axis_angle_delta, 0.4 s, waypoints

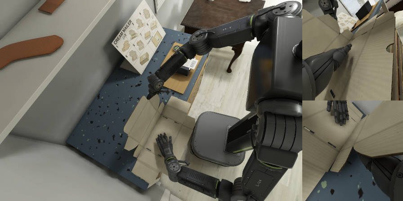R 524 56 835, -8 -22 -97, 31 92 -24, 25, tips 47 87 62, 23 121 81, 4 129 86, -15 122 82, -33 104 71. L 387 282 783, 17 -21 -96, -58 77 -27, 17, tips 47 -87 63, 23 -116 87, 1 -117 96, -14 -117 87, -33 -103 72. Base. Camera 313 391 1759, 25 -34 -91, -94 -31 -14

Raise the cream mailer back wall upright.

right position: 0.0 -3.2 0.0; rotation: 0.15 -0.17 -0.97 0.9; thumb: -0.1 0.1 0.1; index: 0.0 0.0 0.0; middle: 0.0 0.0 0.0; ring: 0.0 0.0 0.0
left position: 2.2 -0.3 2.5; rotation: 0.51 0.13 -0.85 15.3; gripper: 1.9; thumb: 0.0 0.0 0.0; index: 0.0 -0.5 -0.5; middle: 0.3 -0.3 -0.3; ring: 0.0 -0.4 -0.5; little: 0.0 0.0 0.0
base: 0.0 0.0 0.0
